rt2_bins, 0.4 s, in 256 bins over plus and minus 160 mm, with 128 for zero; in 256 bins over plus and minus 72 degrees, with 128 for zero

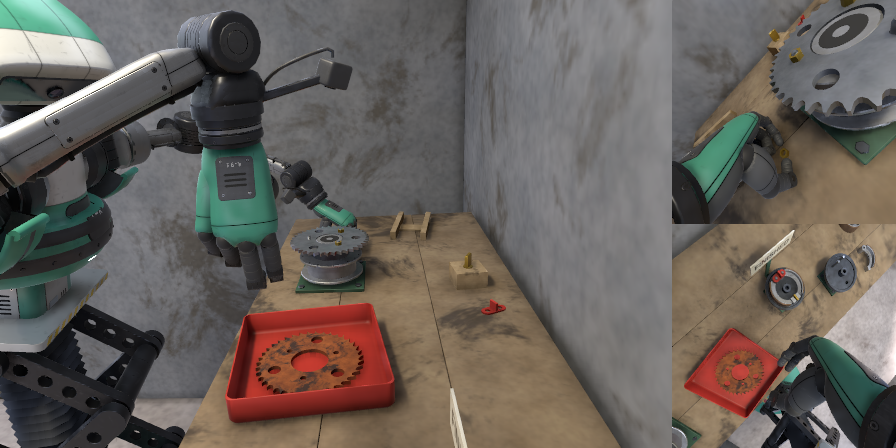R 449 -311 1059, 0 65 -76, -1 -76 -65, 39, tips 16 19 124, 24 74 125, 6 73 125, -10 40 66, -22 39 60. L 574 245 816, 0 0 -100, -92 39 0, 11, tips 18 -28 107, 17 -65 108, 6 -44 74, -10 -40 66, -21 -39 60. Base. Camera 496 -802 1249, 6 95 -32, 99 -9 -7

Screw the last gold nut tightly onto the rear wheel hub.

0 128 128 128 128 128 128 151 128 128 128 128 128 128 128 128 128 128 128 128 128 128 128 128 128 128 128 128 128 244 128 124 128 129 132 128 128 128 128 128 128 128 128 128 128 128 128 128
